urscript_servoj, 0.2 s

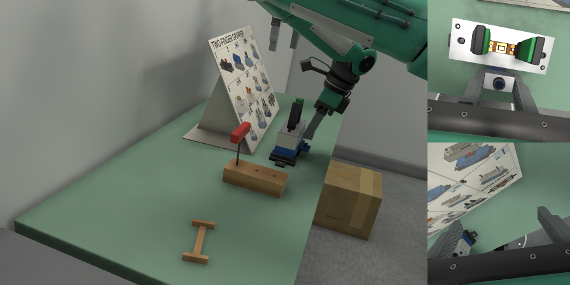R joints 95 27 -83 83 -86 100 -124, 658 -126 1029, 0 0 -100, 0 -100 0, 110. L joints 106 20 -116 131 75 -75 132, 418 68 877, 26 10 -96, 34 -94 0, 39. Torso joints 580. Camera 27 927 1217, 58 -71 -41, -74 -67 12
servoj([1.6648, 0.4784, -1.4531, 1.4417, -1.5069, 1.7401, -2.1685]) # right
rq_move(0) # right
servoj([1.8514, 0.3543, -2.0318, 2.2816, 1.3062, -1.3153, 2.2993]) # left
rq_move(165) # left
set_torso([0.580])

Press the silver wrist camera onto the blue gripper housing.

servoj([1.6646, 0.4779, -1.4532, 1.4408, -1.5069, 1.7401, -2.1689]) # right
servoj([1.8481, 0.3542, -2.0341, 2.2813, 1.3015, -1.3146, 2.2999]) # left
rq_move(254) # left
